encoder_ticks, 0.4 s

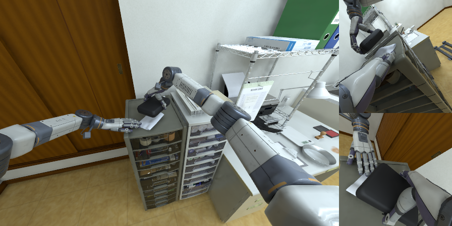R joints 82 17 -61 48 79 -70 -22, 746 -97 1134, -1 0 -100, 68 73 -1, 96, tips 15 -21 118, 21 114 118, 4 112 122, -12 112 119, -28 108 99. L joints 91 22 -125 48 -2 56 82, 674 95 1008, 3 -31 -95, -9 95 -31, 30, tips 56 -104 74, 27 -144 97, 5 -154 101, -18 -144 98, -40 -124 84. Torso joints 795. Base. Head -15 36. Camera 134 -22 1522, 78 -21 -59, -26 -97 0
2982,2237,1357,2592,2947,1254,1801,96,15,-21,118,21,114,118,4,112,122,-12,112,119,-28,108,99,3079,2303,631,2599,2024,2680,2982,30,56,-104,74,27,-144,97,5,-154,101,-18,-144,98,-40,-124,84,795,0,0,2048,1877,2457

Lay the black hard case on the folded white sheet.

2937,2241,1356,2602,2931,1292,1791,96,10,1,123,22,104,122,4,101,124,-12,101,123,-27,104,102,3079,2299,625,2595,2019,2680,2988,26,56,-104,74,26,-143,97,4,-147,109,-18,-144,98,-41,-125,83,794,0,0,2048,1875,2456
